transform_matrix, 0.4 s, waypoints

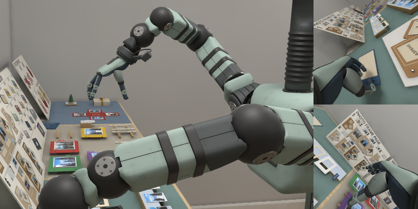R 478 -288 248, 0 0 -100, 100 0 0, 81, tips 13 -10 103, 18 89 104, 3 90 105, -11 90 102. L 627 248 44, -9 -5 -99, -42 91 -1, 12, tips 14 -22 91, 14 -57 91, 5 -37 63, -8 -34 56. Base. Camera 620 922 469, -22 -95 -19, -97 22 3
right matrix: 0.001 1.000 -0.002 0.478 1.000 -0.001 0.001 -0.288 0.001 -0.002 -1.000 0.248; gripper: 0.081; thumb: 0.013 -0.010 0.103; index: 0.018 0.089 0.104; middle: 0.003 0.090 0.105; ring: -0.011 0.090 0.102
left matrix: -0.902 -0.423 -0.088 0.627 -0.421 0.906 -0.050 0.248 0.101 -0.008 -0.995 0.044; gripper: 0.012; thumb: 0.014 -0.022 0.091; index: 0.014 -0.057 0.091; middle: 0.005 -0.037 0.063; ring: -0.008 -0.034 0.056
base: 0.000 0.000 0.000

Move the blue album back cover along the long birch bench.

right matrix: 0.000 1.000 -0.001 0.478 1.000 0.000 0.001 -0.289 0.001 -0.001 -1.000 0.248
left matrix: -0.899 -0.430 -0.083 0.636 -0.427 0.903 -0.049 0.251 0.096 -0.008 -0.995 0.032; gripper: 0.013; index: 0.014 -0.058 0.091; ring: -0.009 -0.034 0.056
